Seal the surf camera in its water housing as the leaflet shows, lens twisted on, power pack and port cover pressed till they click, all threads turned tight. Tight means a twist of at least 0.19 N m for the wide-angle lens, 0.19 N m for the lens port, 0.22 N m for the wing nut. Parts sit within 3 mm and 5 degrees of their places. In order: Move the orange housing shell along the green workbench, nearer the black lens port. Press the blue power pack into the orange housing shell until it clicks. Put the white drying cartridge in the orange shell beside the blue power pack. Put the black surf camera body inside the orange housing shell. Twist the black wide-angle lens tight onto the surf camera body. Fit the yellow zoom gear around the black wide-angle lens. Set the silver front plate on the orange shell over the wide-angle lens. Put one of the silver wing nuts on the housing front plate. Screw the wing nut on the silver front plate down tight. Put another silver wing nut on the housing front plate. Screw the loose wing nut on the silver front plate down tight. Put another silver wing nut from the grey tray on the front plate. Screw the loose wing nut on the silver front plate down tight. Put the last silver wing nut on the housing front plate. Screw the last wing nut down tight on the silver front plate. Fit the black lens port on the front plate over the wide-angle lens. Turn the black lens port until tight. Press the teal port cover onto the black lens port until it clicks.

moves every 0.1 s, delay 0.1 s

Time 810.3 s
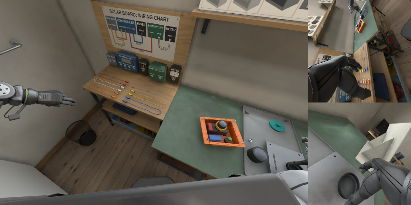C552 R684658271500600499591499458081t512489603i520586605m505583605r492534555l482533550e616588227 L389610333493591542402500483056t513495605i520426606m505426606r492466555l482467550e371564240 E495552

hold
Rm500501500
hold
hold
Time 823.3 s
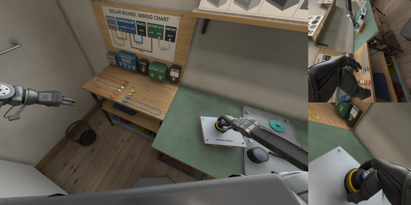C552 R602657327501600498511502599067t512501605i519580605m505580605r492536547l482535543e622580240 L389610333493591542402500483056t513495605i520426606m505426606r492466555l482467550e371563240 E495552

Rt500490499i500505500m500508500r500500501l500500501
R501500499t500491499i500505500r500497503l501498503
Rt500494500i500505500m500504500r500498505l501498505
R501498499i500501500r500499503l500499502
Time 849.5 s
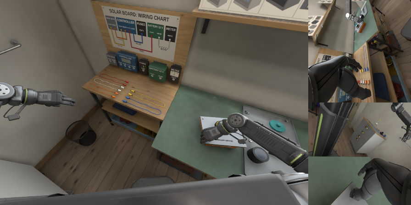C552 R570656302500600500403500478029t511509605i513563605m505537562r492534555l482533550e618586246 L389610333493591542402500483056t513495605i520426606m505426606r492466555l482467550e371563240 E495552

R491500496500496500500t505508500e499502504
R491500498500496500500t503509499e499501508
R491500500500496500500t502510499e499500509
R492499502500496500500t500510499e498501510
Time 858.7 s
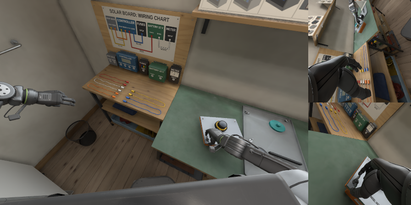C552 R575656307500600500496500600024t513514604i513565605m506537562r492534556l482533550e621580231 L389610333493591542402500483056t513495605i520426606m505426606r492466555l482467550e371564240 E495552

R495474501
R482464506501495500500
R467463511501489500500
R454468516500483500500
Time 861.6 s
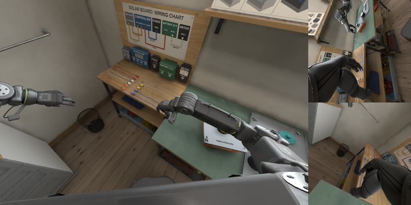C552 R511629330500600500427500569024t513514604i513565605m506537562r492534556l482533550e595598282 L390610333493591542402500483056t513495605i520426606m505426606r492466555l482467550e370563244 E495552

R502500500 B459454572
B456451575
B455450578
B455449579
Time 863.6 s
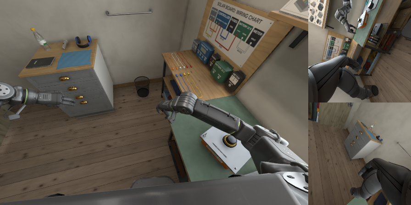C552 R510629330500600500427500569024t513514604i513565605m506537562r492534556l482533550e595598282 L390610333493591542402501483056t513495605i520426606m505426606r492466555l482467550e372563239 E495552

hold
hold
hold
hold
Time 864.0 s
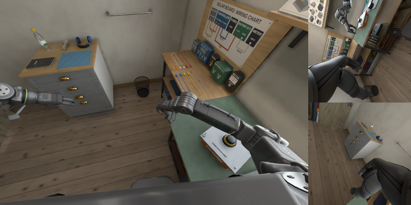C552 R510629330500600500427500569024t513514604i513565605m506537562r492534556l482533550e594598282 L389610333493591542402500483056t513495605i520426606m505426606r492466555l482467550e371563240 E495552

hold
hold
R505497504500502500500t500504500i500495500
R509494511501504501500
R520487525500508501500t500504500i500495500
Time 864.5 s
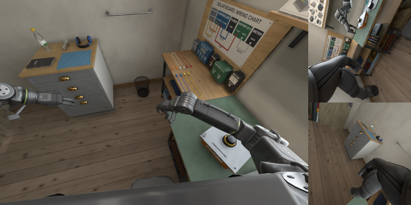C552 R511628331500600500428500569023t513515604i513564605m506537562r492534556l482533550e594598283 L389610333493591542402500483056t513495605i520426606m505426606r492466555l482467550e371563240 E495552

R530481536499512502500t500504500i500495500
R542474544498516504500t500504500
R551471546497518506500t500502500
R560470543496519508500t500507499i501493499m500500499r500500498l500500499
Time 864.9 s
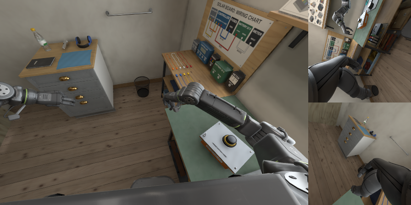C552 R520623342497600499438499578015t513520605i513558605m506537562r492534556l482533550e597594284 L389610333493591542402501483056t513495605i520426606m505426606r492466555l482467550e371563240 E495552

R564470538496519510500t499501500i500499500m499500500r500499500l500500501
R568471533497518514500t500505499i501495499r500500499l501500500
R570472528499518518500t500498500i500503500m500500501r500500501l500500501
R573475522501518521500
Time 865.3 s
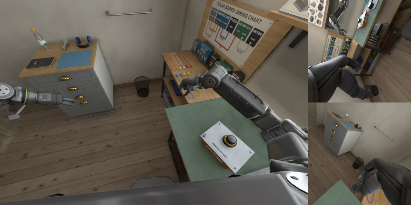C552 R542612357484599495458498591009t513523604i513554605m505537562r492534555l482533550e605586281 L389610333493591542402501483056t513495605i520426606m505426606r492466555l482467550e371563239 E495552

R576479515503518522500i499504501
R579486506504518522500
R580493498505518522500
R579501488505518521500
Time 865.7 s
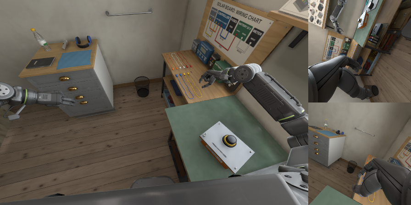C552 R564604364461592502478489597012t513522604i513557605m506537562r492534555l482533550e616580270 L389610333493591542402501483056t513495605i520426606m505426606r492466555l482467550e371563239 E495552

R577508480505517520500
R572515472505517518500
R569521465505517517500
R564526458505517514500
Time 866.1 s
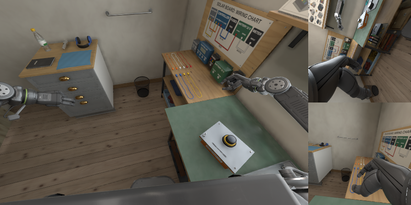C552 R595605359438576521507479598012t513522604i513557606m506537562r492534555l482533550e622576253 L389610333493591542402501483056t513495605i520426606m505426606r492466555l482467550e371563240 E495552

R560530452504516512500
R553533446502516509500
R547535442501515507500
R541536438500515504500
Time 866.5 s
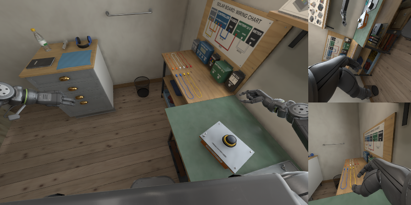C552 R617614344433563539531477592012t513522604i513557606m506537562r492534555l482533550e617588235 L389610333493591542402500483056t513495605i520426606m505426606r492466555l482467550e371563240 E495552

R535536436499514502500
R529535433497512500500e477511455
R524534432495511498500e477505455
R519532429493510496500e477500455
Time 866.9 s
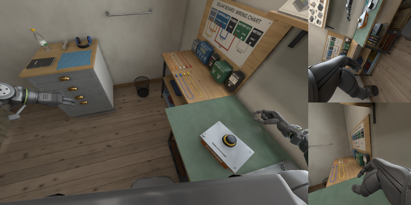C552 R632626322439561550548478585012t513522604i513557606m506537562r492534555l482533550e609595219 L389610333493591542402500483056t513495605i520426606m505426606r492466555l482467550e371564240 E495552

R514531427491508494500e476496455
R508528425488506492500e477489454
R502527425485504491500e475489456
R494524426482500489500e468494460
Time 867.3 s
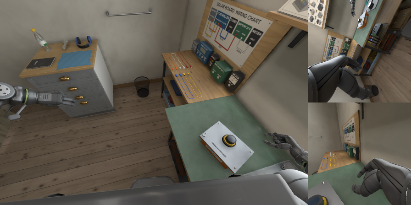C552 R639637297450570550557483581012t513522604i513557606m506537562r492534555l482533550e601594202 L389610333493591542402500483056t513495605i520426606m505426606r492466555l482467550e371564240 E495552

R488522428480497487500e461501466
R483520433477494484500e458504471
R480520440475492481500e458504475
R475520455477489477500e462501477
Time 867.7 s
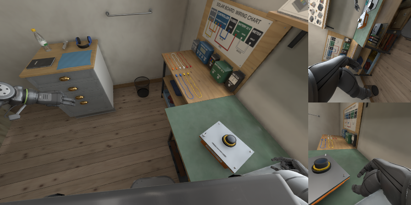C552 R637645271463587531554493584013t513522604i513557606m506537562r492534555l482533550e588593189 L389610333493591542402500483056t513495605i520426606m505426606r492466555l482467550e371564241 E495552

R471522470480487474500e465498480
R467527487486485476500
R467531499491486481500
R475529504496489489500
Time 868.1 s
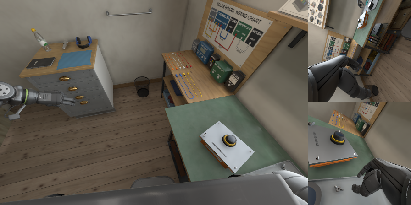C552 R628654257490599504540500591013t513522604i513557606m506537562r492534555l482533550e575593182 L389610333493591542402500483056t513495605i520426606m505426606r492466555l482467550e371564241 E495552

R485524504498494495500
R495514502
R499507501
R500502500500500500500
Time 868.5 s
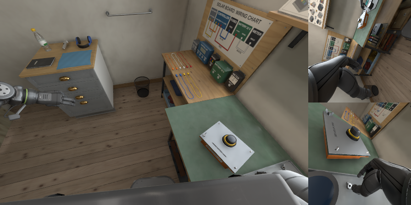C552 R622662258500600500531500595013t513522604i513557606m506537562r492534555l482533550e570596183 L389610333493591542402500483056t513495605i520426606m505426606r492466555l482467550e371564241 E495552

hold
hold
hold
hold
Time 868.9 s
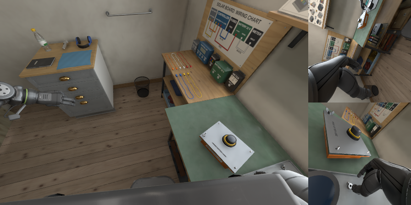C552 R622663258500600500531500595013t513522604i513557606m506537562r492534555l482533550e570597183 L389610333493591542402500483056t513495605i520426606m505426606r492466555l482467550e371564241 E495552

R501500499
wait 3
R502512498
R504524496t500502501i500497500
R504529497t500503500i500496499
R503526498t500508499i501491498m500500498r500500498l501500498
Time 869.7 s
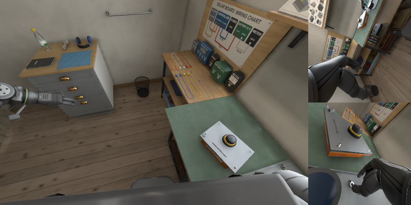C552 R622667258500600500531500595012t513522604i513557606m506537562r492534555l482533550e570598184 L389610333493591542402500483056t513495605i520426606m505426606r492466555l482467550e371564241 E495552

R501517499t500501500i500498500m499500500r499500500l501500500
Rt500504499i501496499m500500499l500500499
Rt500499501i500502501m500500501r500500501l500500501
Rt500501500i500499500
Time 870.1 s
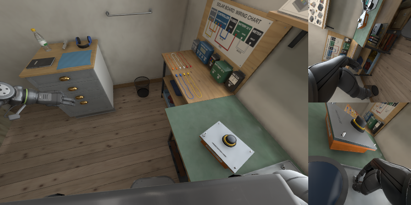C552 R623674257500600500531500595006t513526604i513552605m505537562r491534555l482533550e571600186 L389610333493591542402500483056t513495605i520426606m505426606r492466555l482467550e371564241 E495552

Rt500502500i500498500
Rt501508498i501491498m500500498r500500498l500500498
Rt501512496i502488496m500500497l501500498
Rr500500497
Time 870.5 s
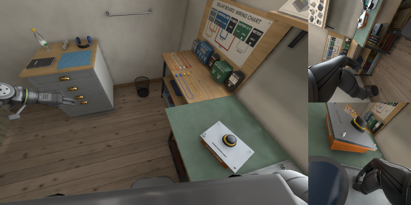C552 R623674257500600500531500595005t513527604i513551605m505537562r492534555l482533550e571600186 L389610333493591542402500483056t513495605i520426606m505426606r492466555l482467550e371564241 E495552

Rt500510497i501491497m500500497l501500498
Rt500505499i500495499r500500498
Rt500504499i500496499m500500497r500500498l500500498
Rr500500498
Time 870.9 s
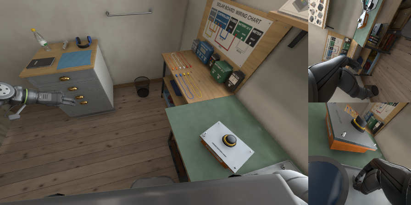C552 R623674257500600500531500595003t513528604i513550605m506537559r492534553l483533547e571600186 L389610333493591542402500483056t513495605i520426606m505426606r492466555l482467550e371564241 E495552

Rr500501498l500501499
hold
R501499500
R501495500
R500486500
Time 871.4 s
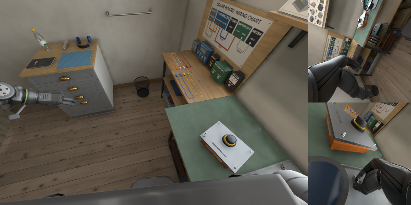C552 R623674257500600500531500595004t513527604i513550605m506537556r492535550l482534546e571600186 L389610333493591542402500483056t513495605i520426606m505426606r492466555l482467550e371564241 E495552

R500474499
R501459499
R501447500t501506499e500481485
R502438504t501507498i501494498l500500499
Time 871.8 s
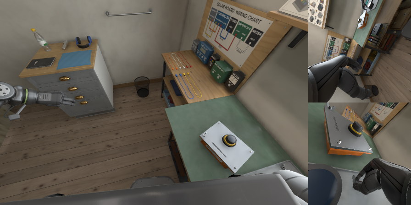C552 R623665257500600500532500595004t513527604i513550605m506537556r492535550l482534546e571596183 L389610333493591542402500483056t513495605i520426606m505426606r492466555l482467550e371564241 E495552

R503437512500501500500t501508498i501493498m500501498r499501499l500501499
R506451530501505500500t501509497i501491497r500501498l500501498
R510469548501510500500t501510497i502490497m500500498e524521526
R513485561501513501500t501511496i502489496m500500498r500501498e526539545
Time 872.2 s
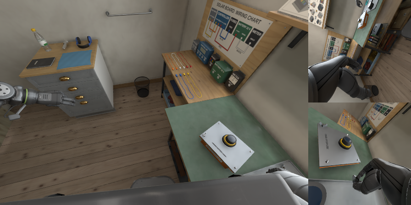C552 R623645260501600500532500595003t513528604i513550605m506537555r492535549l482534545e574591180 L389610333493591542402500483056t513495605i520426606m505426606r492466555l482467550e371564241 E495552

R515495565500514500500t501507498i501493498e526541554
R513506558500512500500t501508498i501492497l500500499e521535551
R510515545500509499500t501509498i501491497
R506521527t501511497i502489496
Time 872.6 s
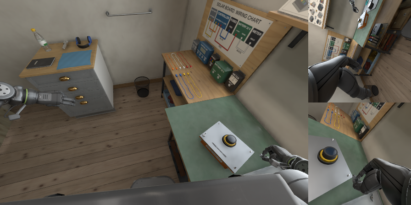C552 R628641283500600500548500588003t513528604i513550605m506538553r492536547l482535543e583604197 L389610333493591542402500483056t513495605i520426606m505426606r492466555l482467550e371564240 E495552

R503522512i502490496
R501516502500501500500t501512496i502489496
hold
Rt501508498i501493498
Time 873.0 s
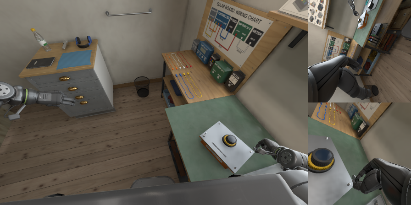C552 R630648291500600500552500585003t513528604i514549605m506538553r492536547l482535543e584609204 L389610333493591542402500483056t513495605i520426606m505426606r492466555l482467550e371564240 E495552

Rt500505499i500496499m500500501l500500501
Rm500500502r500499501
Rr500499502l500500502
Rm500500502
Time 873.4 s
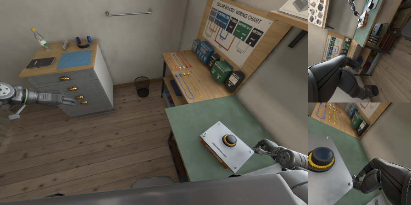C552 R630649290500600500552500585004t513528605i513550605m506537554r492536547l482535543e584609204 L389610333493591542402500483056t513495605i520426606m505426606r492466555l482467550e371564240 E495552

hold
hold
R501501499501500500500
R501503499502500500500
R501505499
